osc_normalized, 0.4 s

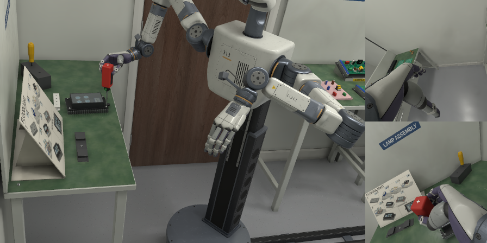R 259 -566 215, 82 37 -44, 42 -91 2, 36, tips 14 22 124, 20 73 125, 4 73 125, -12 73 121, -28 71 109. L 524 217 376, 0 0 -100, -100 0 0, 96, tips 15 12 123, 21 -106 124, 4 -106 125, -13 -107 122, -28 -104 102. Base. Camera 1523 749 1130, -70 -48 -53, -63 76 14

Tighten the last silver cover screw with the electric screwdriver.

[-0.001, -0.002, 0.064, 0.000, 0.000, 0.000, 0.56, 0.000, 0.000, 0.000, 0.000, 0.000, 0.000, 0.000, 0.000, 0.000, 0.000, 0.000, 0.000, 0.000, 0.000, 0.000, 0.000, 0.000, 0.000, 0.000, 0.000, 0.000, -1.00, 0.000, 0.000, 0.000, 0.000, 0.000, 0.000, 0.000, 0.000, 0.000, 0.000, 0.000, 0.000, 0.000, 0.000, 0.000, 0.000, 0.000, 0.000]
